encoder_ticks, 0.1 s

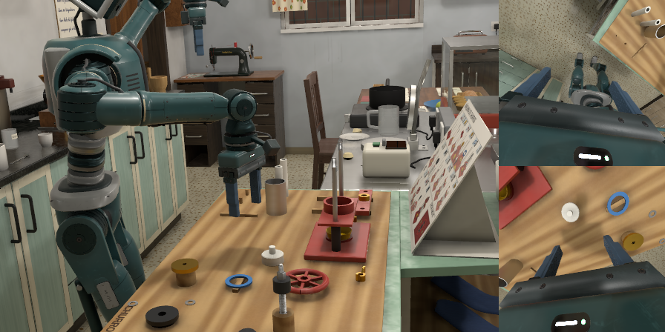R joints 97 90 -103 108 -92 84 -125, 362 -469 1022, 1 0 -100, -61 -79 0, 78. L joints 143 44 -103 114 -46 97 -111, 316 157 1294, 0 0 -100, 0 -100 0, 110. Torso joints 488. Base. Camera 243 -1668 1442, 11 96 -27, 99 -13 -6
3149,3075,880,3273,999,3001,629,78,3672,2544,879,3347,1527,3156,788,110,488,0,0,2048

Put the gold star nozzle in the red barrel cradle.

3146,3173,869,3318,984,3000,618,78,3673,2544,879,3346,1527,3157,788,110,487,0,0,2048
